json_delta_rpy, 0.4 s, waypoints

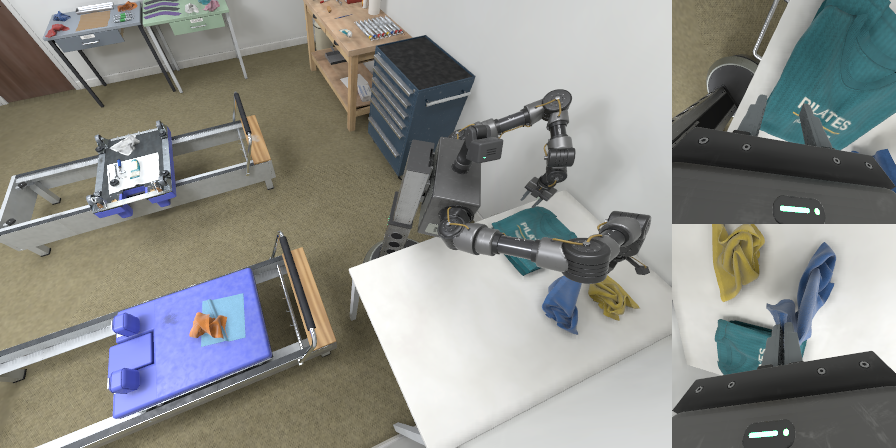R 611 -230 1081, 25 3 -97, -48 -86 -15, 4. L 458 144 977, 0 0 -100, 83 -56 0, 47. Base. Camera -195 -909 2081, -17 52 -84, 96 27 -2

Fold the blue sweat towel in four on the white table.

{"right": {"position": {"x": -29.8, "y": 0.8, "z": 58.0}, "rotation": {"roll": 3.1, "pitch": 2.2, "yaw": -16.4}, "grip": 0.02}, "left": {"position": {"x": 0.0, "y": 0.2, "z": -0.2}}}
